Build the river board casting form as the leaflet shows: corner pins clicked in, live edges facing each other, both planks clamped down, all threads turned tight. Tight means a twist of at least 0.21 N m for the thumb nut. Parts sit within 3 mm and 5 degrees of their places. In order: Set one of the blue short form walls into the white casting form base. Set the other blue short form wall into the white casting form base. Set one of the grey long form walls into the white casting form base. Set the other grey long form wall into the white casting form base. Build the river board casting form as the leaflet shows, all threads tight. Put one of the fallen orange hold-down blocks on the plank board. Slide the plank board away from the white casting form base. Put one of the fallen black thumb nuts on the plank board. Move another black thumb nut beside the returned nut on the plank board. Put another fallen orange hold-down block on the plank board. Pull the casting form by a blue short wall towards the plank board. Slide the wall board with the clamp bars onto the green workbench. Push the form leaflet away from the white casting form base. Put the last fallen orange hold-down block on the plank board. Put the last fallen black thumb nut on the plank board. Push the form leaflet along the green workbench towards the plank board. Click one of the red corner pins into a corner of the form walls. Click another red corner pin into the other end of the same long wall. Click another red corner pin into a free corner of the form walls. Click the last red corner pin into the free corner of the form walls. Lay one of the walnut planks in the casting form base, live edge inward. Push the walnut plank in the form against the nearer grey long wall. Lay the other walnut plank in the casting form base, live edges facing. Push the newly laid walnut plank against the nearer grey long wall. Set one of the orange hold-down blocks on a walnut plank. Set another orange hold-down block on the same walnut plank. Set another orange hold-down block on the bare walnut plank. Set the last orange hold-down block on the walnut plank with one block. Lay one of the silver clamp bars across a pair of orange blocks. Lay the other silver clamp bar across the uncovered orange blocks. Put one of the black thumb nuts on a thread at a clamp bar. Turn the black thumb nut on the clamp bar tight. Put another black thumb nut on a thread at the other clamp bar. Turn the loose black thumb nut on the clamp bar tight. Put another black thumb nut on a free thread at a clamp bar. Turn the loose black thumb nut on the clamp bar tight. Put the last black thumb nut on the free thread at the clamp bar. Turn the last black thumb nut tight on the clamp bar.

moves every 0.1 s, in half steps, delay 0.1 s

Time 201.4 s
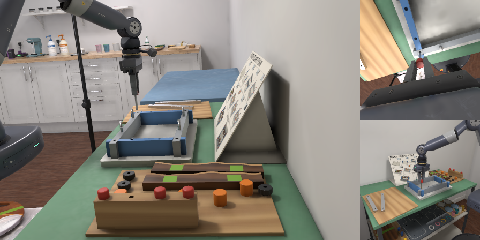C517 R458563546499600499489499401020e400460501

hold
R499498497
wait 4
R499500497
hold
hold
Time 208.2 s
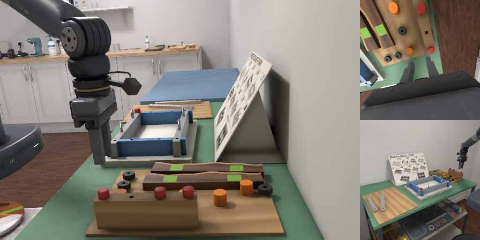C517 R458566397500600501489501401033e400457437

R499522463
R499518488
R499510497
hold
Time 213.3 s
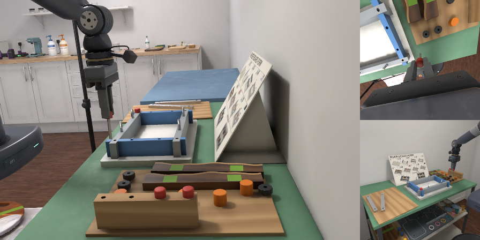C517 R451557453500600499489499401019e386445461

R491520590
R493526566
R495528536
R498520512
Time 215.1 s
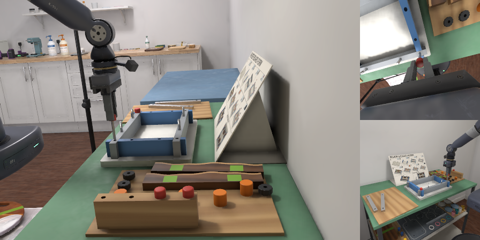C517 R450565471501600500489500401019e389446468

R501518498
R501522498
R498526499
R498528499
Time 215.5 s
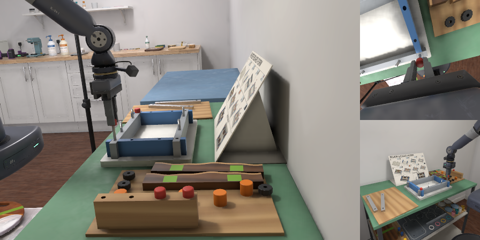C517 R450569471501600499489499401019e391448468

R498528499
R498532499
R500536500
R498544499
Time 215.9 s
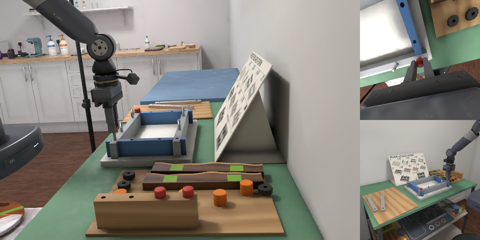C517 R450573471501600499489499401019e395449468

R498540499
R498532499
R498526499
R498522499
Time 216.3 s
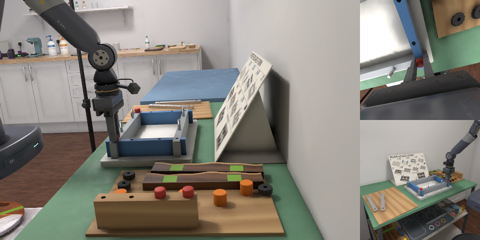C517 R450580471501600499489500401019e400452469

hold
R498522499
hold
hold
R498508499
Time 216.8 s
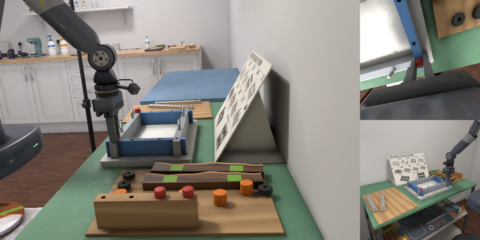C517 R450580471502600499489500401019e400452469

R498498499
R498496499
hold
hold
R499496497500500500514
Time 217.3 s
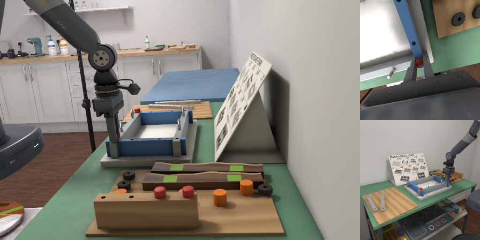C517 R450580471501600499489500401019e400452469

hold
hold
hold
R498492499
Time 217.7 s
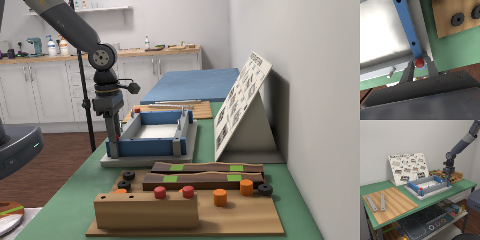C517 R450579471501600499489500401033e400452469

R498480499
R500466496
R502456488
R513456466
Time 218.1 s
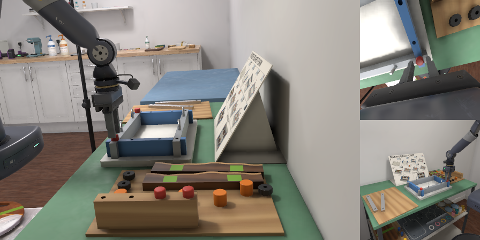C517 R450575471501600499489499401033e397450468

R525466439
R534476416
R540488406
R542494402
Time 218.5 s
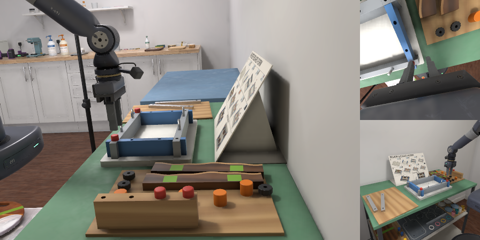C517 R454568462501600500489500401033e394449463

R539496403
R540494401500500500500
R540494401
R540496401
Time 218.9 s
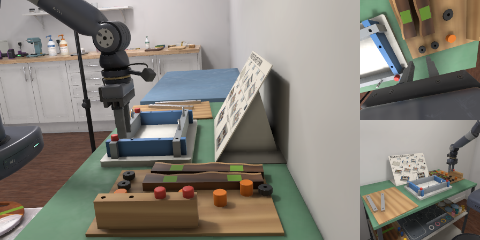C517 R464566438501600500489500401033e401453454

R539496403
R541494404499500502500
R541494404
R539496403
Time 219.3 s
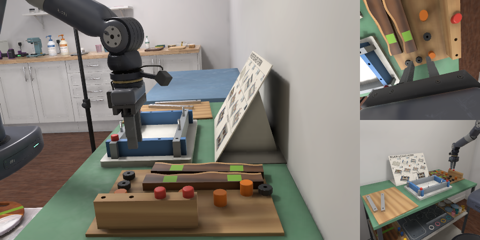C517 R473565416500600501489501401033e408460444

R539496403
R538502409
R533514420
R524522440
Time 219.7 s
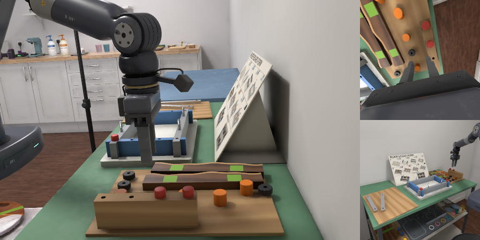C517 R482565396499600501489501401033e415471433

R511522470
R503516490
R499508497
R500502500
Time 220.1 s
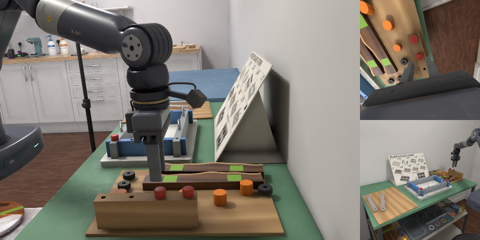C517 R486570387500600500489500401033e419478428

hold
hold
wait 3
R496498503
hold
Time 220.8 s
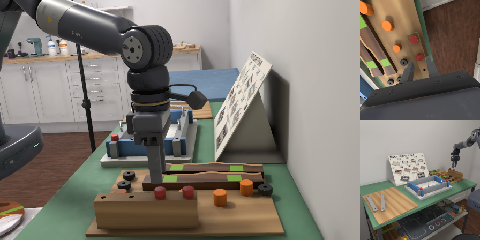C517 R486571387500600500489500401033e419479428

hold
hold
R499508502
R497518501
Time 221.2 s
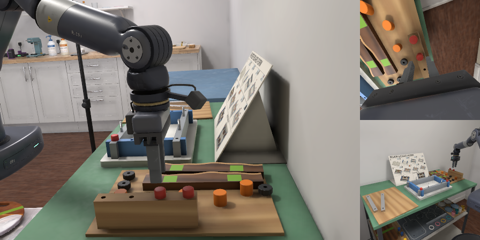C517 R486571387500600500489500401033e419478428

R497530501
R497536501
R499532502
R497518501
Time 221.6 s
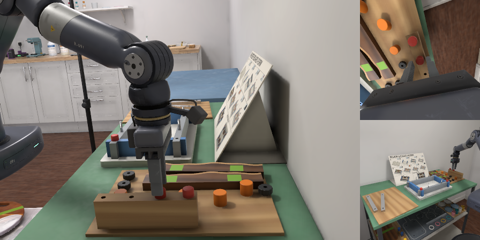C517 R486578388500600500489500401033e420481427

R497510501
R497504501
hold
hold
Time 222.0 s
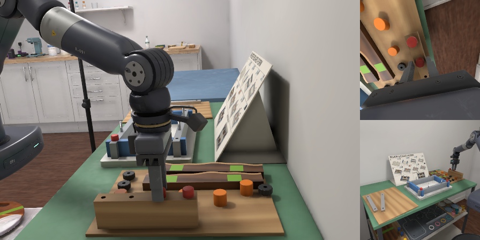C517 R486580388500600500489500401033e421482426

hold
R498498499500500500467
hold
hold
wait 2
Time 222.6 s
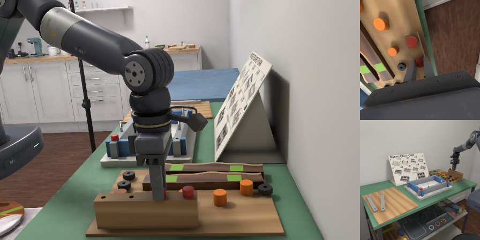C517 R486580387500600500489500401020e421482426

hold
R499492502
R499480502
R497456501
R497428501
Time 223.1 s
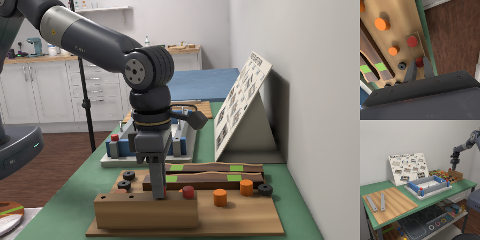C517 R486578388499600500489500401020e421482427

R499416502
R498422504
R501438521
R504452545
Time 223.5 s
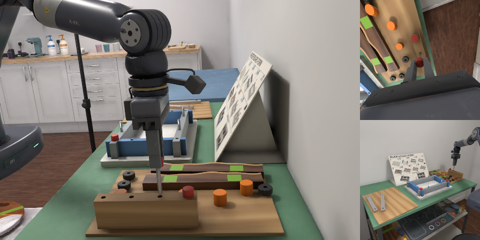C517 R486563388500600500489500401020e417475429

R505470573
R507484591
R509492604
R510496607
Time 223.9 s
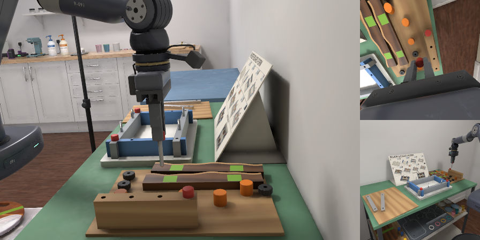C517 R487555402500600500489500401020e415469437

R510498607
R509498604
R509498604
R510498602
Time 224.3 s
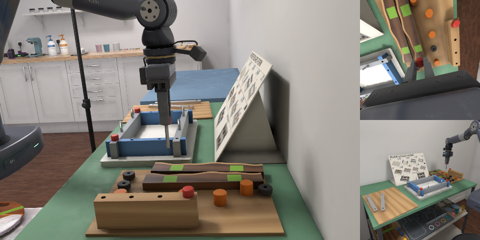C517 R490555426500600500489500401020e415464448

R510498602
R509498604
R509498604
R509498604
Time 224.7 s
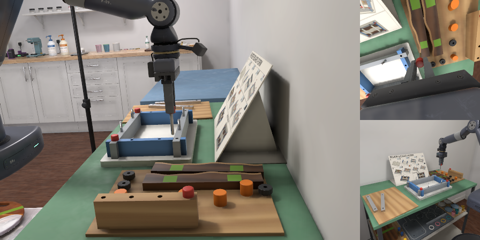C517 R492555448500600500489500401020e415463458

R510498607
R510498602
R509498604
R509498604
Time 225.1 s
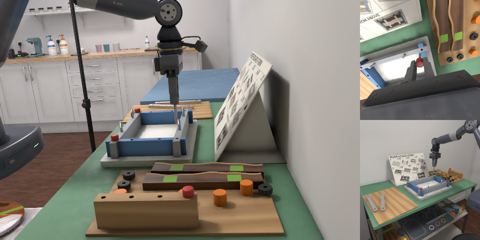C517 R495555471500600500489499401020e416464469

R510498602
R510498602
R508498601
R508498601
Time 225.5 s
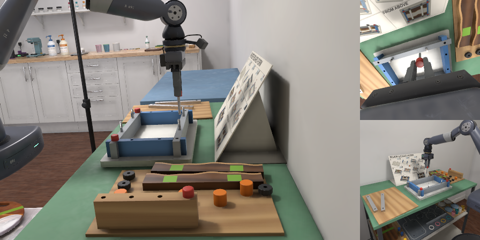C517 R497555495500600499489499401020e419468479

R509498604
R511498605
R509502599
R509506599
